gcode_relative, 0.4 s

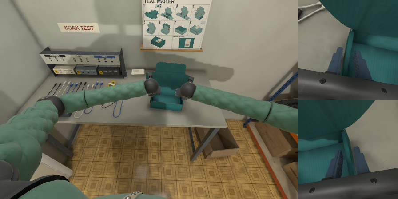R 810 -97 71, 61 2 -80, 2 -100 0, 24. L 803 112 71, 60 3 -80, 3 -100 -2, 24. Base. Head 10 48. Camera 147 14 735, 65 12 -75, 18 -98 0

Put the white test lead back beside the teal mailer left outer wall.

T1 G91 G1 X-17.9 Y-24.9 Z40.7 A0.0 B-0.2 C0.0 S24.3
T2 G91 G1 X-29.8 Y60.6 Z48.0 A-0.4 B2.3 C1.4 S24.3
M100 (base) -0.1 0.1 0.0
